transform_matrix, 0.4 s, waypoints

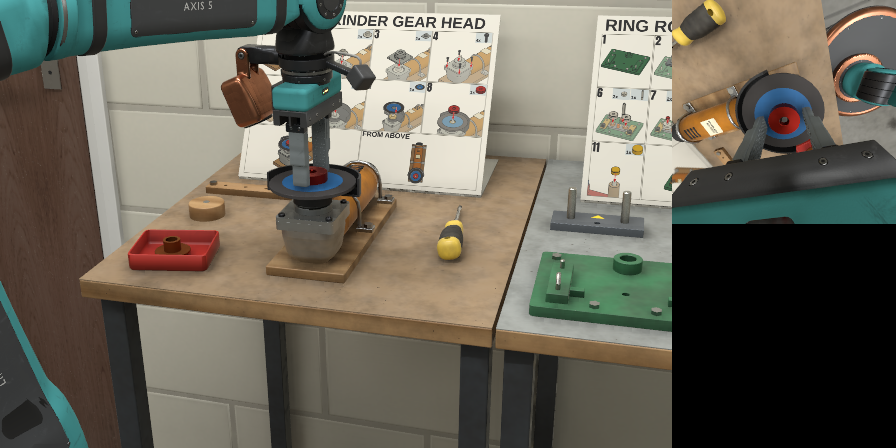R 372 -255 139, 0 0 -100, -93 36 0, 51. Camera -780 -347 532, 92 5 -38, 4 -100 -3
matrix: -0.359 -0.933 -0.001 0.372 -0.933 0.359 -0.002 -0.255 0.002 0.000 -1.000 0.139; gripper: 0.051

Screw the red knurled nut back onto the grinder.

matrix: 0.238 -0.971 0.003 0.372 -0.971 -0.238 -0.002 -0.255 0.002 -0.002 -1.000 0.139
